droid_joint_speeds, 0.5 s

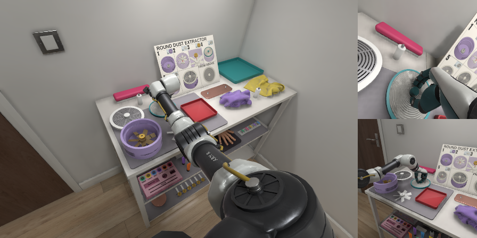R joints 47 28 48 12 -59 13, 614 -544 834, -1 0 -100, 87 -50 0, 30, tips 15 25 124, 24 70 125, 7 70 125, -10 42 59, -22 41 53. Torso joints 321. Base. Head -47 42. Camera 76 -66 1425, 47 -54 -69, -73 -68 4

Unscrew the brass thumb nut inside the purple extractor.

[-0.10, 0.00, 0.47, -0.15, -0.40, 0.33, 0.67, 0.000, 0.001, 0.000, -0.002, -0.002, 0.000, 0.000, -0.003, 0.000, 0.000, 0.000, 0.008, 0.001, -0.003, 0.009, 0.000, 0.000, 0.000, 0.000, 0.00, 0.00]
